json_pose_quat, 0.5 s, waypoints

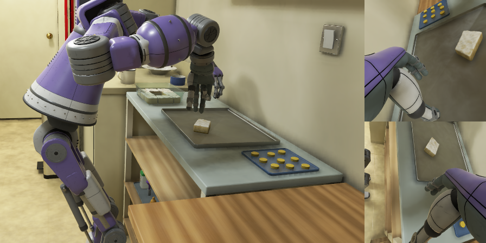R 236 -382 178, -15 -21 -97, 56 79 -26, 96, tips 15 -12 123, 23 106 124, 6 106 125, -10 40 66. L 487 80 112, -1 1 -100, -39 92 1, 66, tips 15 -7 124, 23 -87 125, 6 -87 125, -10 -41 66. Base. Camera -145 -1325 441, 33 90 -29, 94 -33 7
{"right": {"position": [0.236, -0.382, 0.178], "rotation": [0.039, -0.302, -0.944, 0.126], "gripper": 0.096, "thumb": [0.015, -0.012, 0.123], "index": [0.023, 0.106, 0.124], "middle": [0.006, 0.106, 0.125], "ring": [-0.010, 0.040, 0.066]}, "left": {"position": [0.487, 0.080, 0.112], "rotation": [0.002, 0.197, -0.980, -0.006], "gripper": 0.066, "thumb": [0.015, -0.007, 0.124], "index": [0.023, -0.087, 0.125], "middle": [0.006, -0.087, 0.125], "ring": [-0.010, -0.041, 0.066]}, "base": [0.000, 0.000, 0.000]}

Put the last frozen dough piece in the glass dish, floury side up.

{"right": {"position": [0.237, -0.382, 0.178], "middle": [0.005, 0.106, 0.125]}, "left": {"position": [0.408, -0.068, 0.094], "rotation": [-0.002, 0.486, -0.874, 0.001], "thumb": [0.015, -0.006, 0.124], "index": [0.023, -0.088, 0.125]}}
